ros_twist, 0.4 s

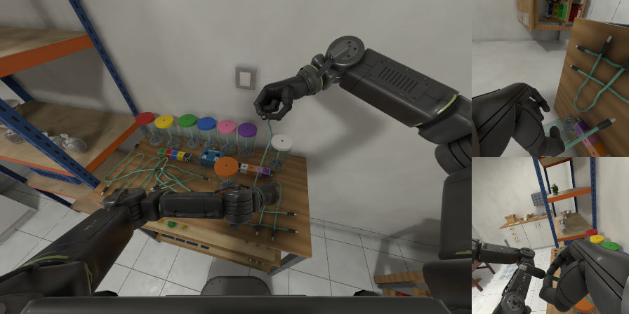R 432 -68 459, -70 41 -58, 50 86 0, 0, tips 15 30 91, 16 44 92, 5 38 52, -9 36 47, -19 35 42. L 405 -94 176, 74 3 -67, 9 99 15, 15, tips 14 -20 90, 14 -59 91, 6 -36 62, -8 -34 55, -18 -33 50. Base. Head 0 49. Camera 133 -1 672, 66 0 -75, 0 -100 0

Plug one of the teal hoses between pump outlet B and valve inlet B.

right_twist: {linear: {x: 0.000, y: 0.000, z: 0.000}, angular: {x: 0.00, y: 0.00, z: 0.00}}
right_gripper: {position: 0.000}
right_thumb: {thumb_x: 0.000, thumb_y: 0.000, thumb_z: 0.000}
right_index: {index_x: 0.000, index_y: 0.000, index_z: 0.000}
right_middle: {middle_x: 0.000, middle_y: 0.000, middle_z: 0.000}
right_ring: {ring_x: 0.000, ring_y: 0.000, ring_z: 0.000}
right_little: {little_x: 0.000, little_y: 0.000, little_z: 0.000}
left_twist: {linear: {x: 0.017, y: 0.004, z: -0.043}, angular: {x: 0.12, y: 0.07, z: 0.19}}
left_gripper: {position: 0.015}
left_thumb: {thumb_x: 0.000, thumb_y: 0.000, thumb_z: 0.000}
left_index: {index_x: 0.000, index_y: 0.000, index_z: 0.000}
left_middle: {middle_x: 0.000, middle_y: 0.000, middle_z: 0.000}
left_ring: {ring_x: 0.000, ring_y: 0.000, ring_z: 0.000}
left_little: {little_x: 0.000, little_y: 0.000, little_z: 0.000}
cmd_vel: {linear: {x: 0.000, y: 0.000}, angular: {z: 0.000}}
head: {pan: 0.00, tilt: 0.00}
